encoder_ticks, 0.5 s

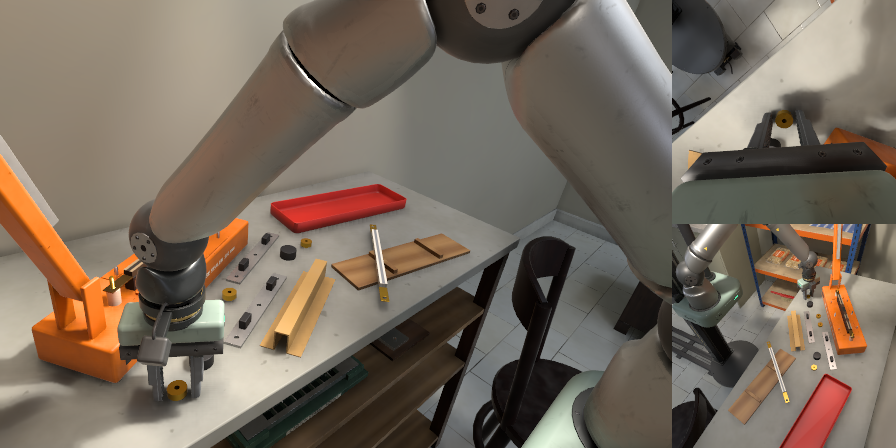R joints -46 46 -14 98 17 38 -126, 483 316 15, 0 0 -100, 53 85 0, 34. Torso joints 546. Base. Camera 107 484 465, 59 -67 -45, -70 -71 13
1524,2567,1883,3161,2240,2486,618,34,546,0,0,2048

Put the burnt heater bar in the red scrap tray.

1533,2545,1835,3083,2248,2600,663,27,546,0,0,2048
